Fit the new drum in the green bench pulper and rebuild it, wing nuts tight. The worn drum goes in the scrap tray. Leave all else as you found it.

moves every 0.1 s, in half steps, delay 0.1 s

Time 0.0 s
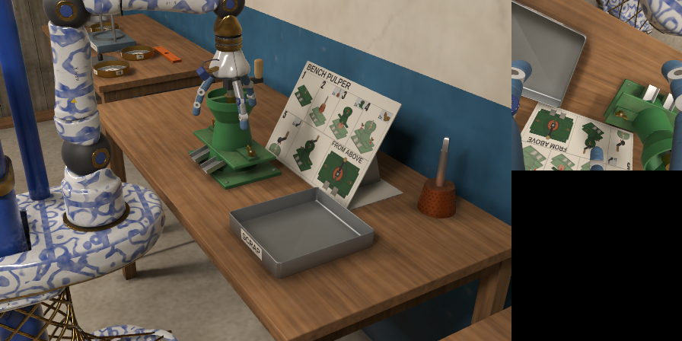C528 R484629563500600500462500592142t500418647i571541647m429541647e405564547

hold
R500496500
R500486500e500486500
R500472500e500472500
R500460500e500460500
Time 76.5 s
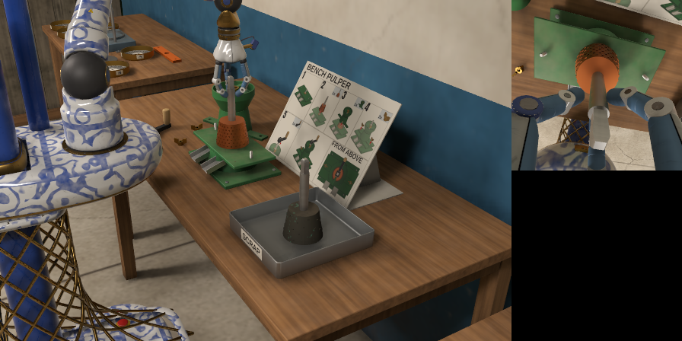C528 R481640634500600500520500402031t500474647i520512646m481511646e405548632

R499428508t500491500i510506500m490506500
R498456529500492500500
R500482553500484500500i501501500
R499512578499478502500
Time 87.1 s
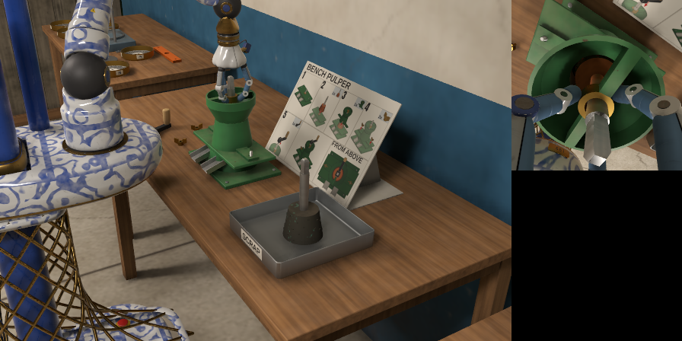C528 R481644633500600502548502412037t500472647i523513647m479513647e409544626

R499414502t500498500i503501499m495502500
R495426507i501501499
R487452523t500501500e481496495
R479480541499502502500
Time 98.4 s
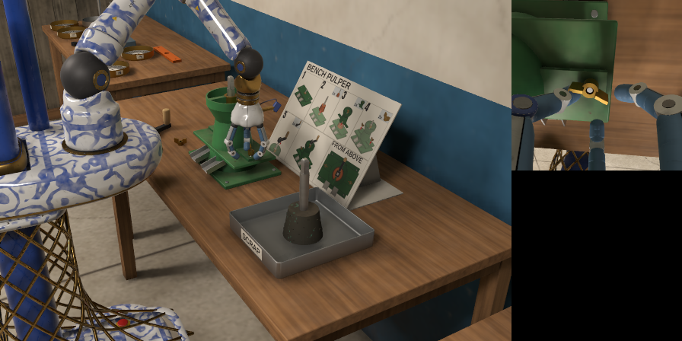C528 R492675605497600506499506400044t500472646i526515647m474516647e440559629

R536500466
R512500453
R488500451t500502499
R465498466t500504499
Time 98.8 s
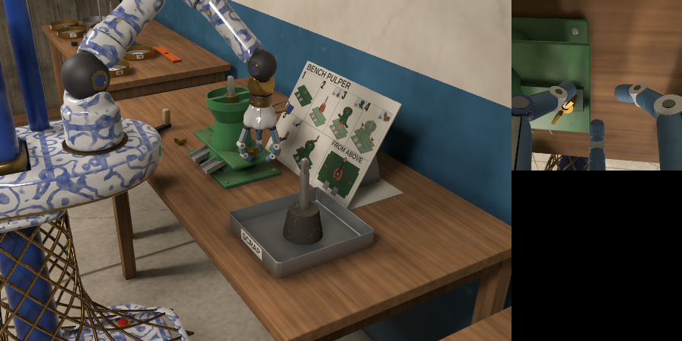C528 R500675600496600506500506400048t500466648i526515647m474516647e446562627

R452500487t500505498
R452500515t500505498
R464500536t500503499
R489500549e475504527
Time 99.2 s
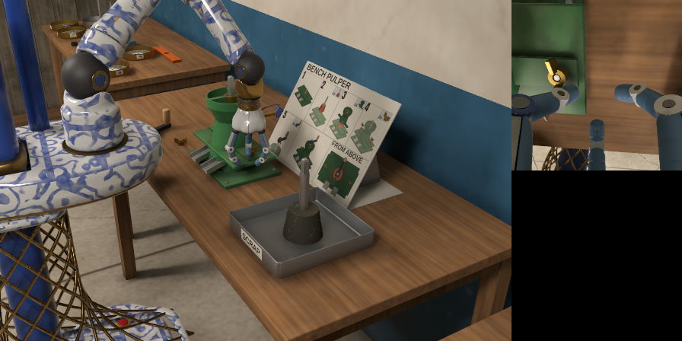C528 R492675597497600506499506400044t500471646i526515647m474516647e443558625

R515502548
R537502532t500497502
R547502511t500495502
R545500482
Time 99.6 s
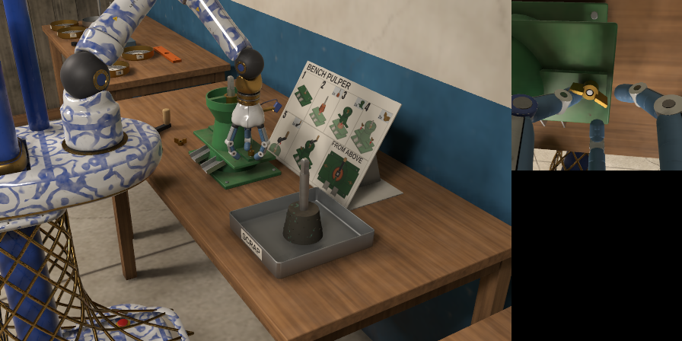C528 R493675605497600506499506400042t500473645i526515647m474516647e441560629

R532500463t500497501
R509500452
R483500453t500502499
R461500471t500504499
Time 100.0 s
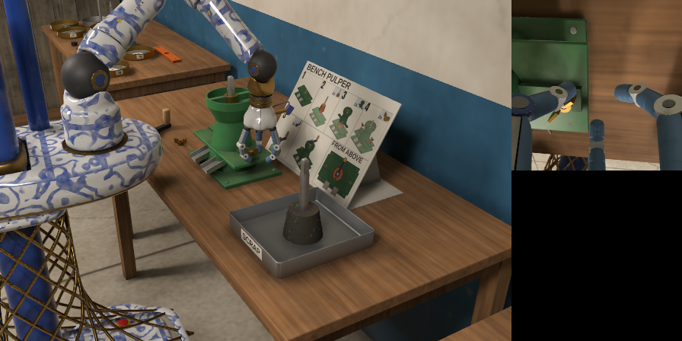C528 R500675599496600506500506400048t500465648i526515647m474516647e446562626

R451500493t500505498
R455498518t500505499e467486514
R467500539
R495500549
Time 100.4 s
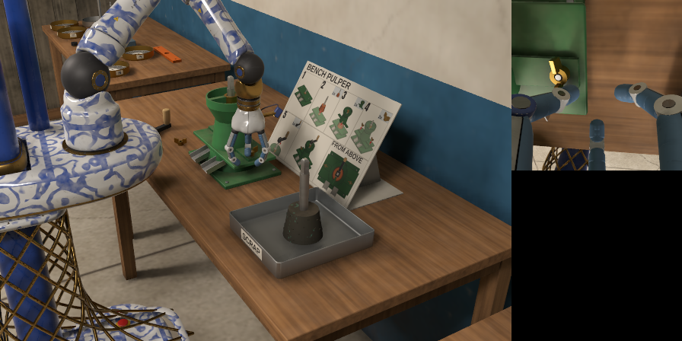C528 R492675597497600506499506400044t500471646i526515647m474516647e443558625

R519502547
R539502529t500496501
R549502505t500495501
R544500478
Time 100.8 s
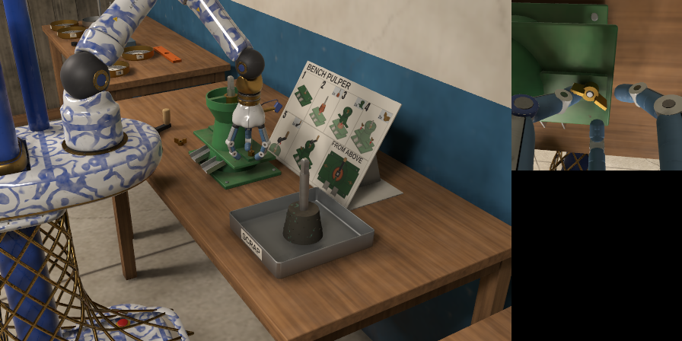C528 R493675605497600506499506400043t500473646i526515647m474516647e441560629

R528500459t500498500
R502500452
R479500457t500502499
R460498475t500504499e487482495
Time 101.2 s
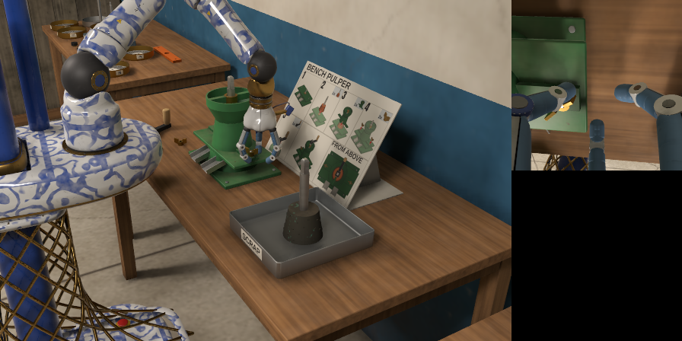C528 R500676599496600506500506400048t500465647i526515647m474516647e447562626

R450500497t500505499
R458500523t500505499
R472500541
R490500541
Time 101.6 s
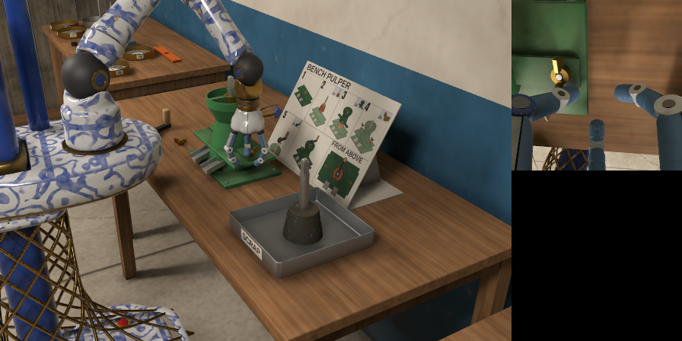C528 R492675597497600506499506400044t500471646i526515647m474516647e443558626

R501500532t500496502
R508502526t500491504
R511502523500498500500t500486505
R509502516t500485504
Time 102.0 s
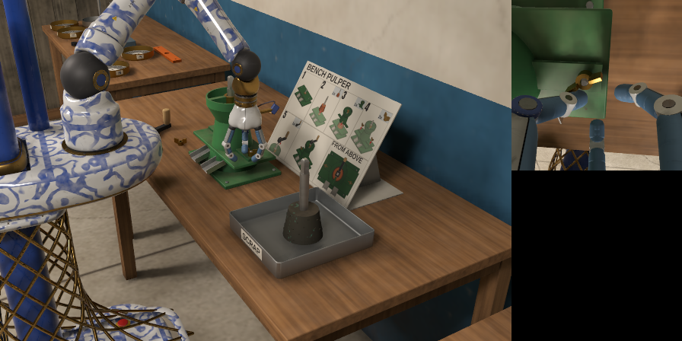C528 R491675603497600506499506400038t500480644i526515647m474516647e440558628

R510502512t500482505
R510502512t500480505
R510502512t500477505
Rt500475505
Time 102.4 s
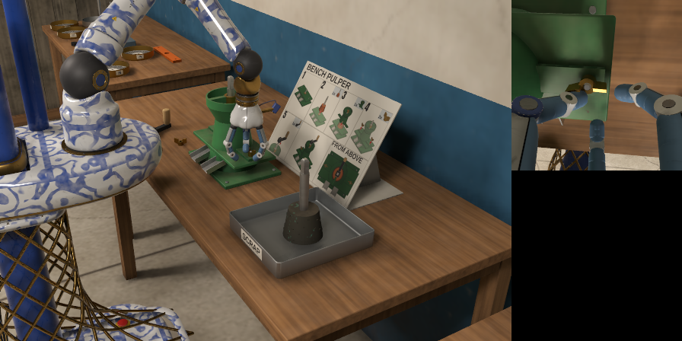C528 R492675604496600506500506400038t500480644i526515647m474516647e440559628

R510504514t500474505
Rt500472505
Rt500471505
Rt500469505
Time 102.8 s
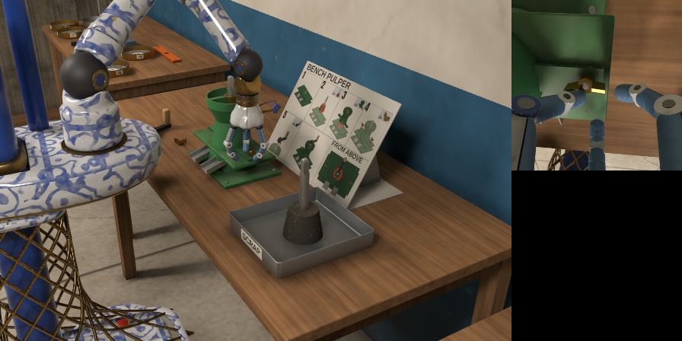C528 R492675603496600506500506400039t500478644i526515647m474516647e441559628

Rt500468505
Rt500467505
Rt500467505
R510504519t500466504
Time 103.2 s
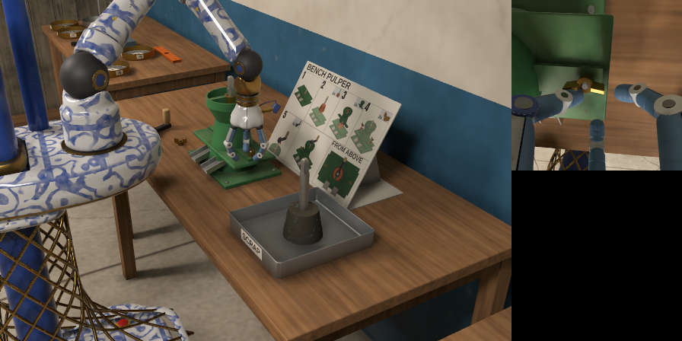C528 R492675603497600506500506400041t500475645i526515647m474516647e441559628

Rt500465504
R509504516t500468502
R496504494t500499500
R484498475t500522499
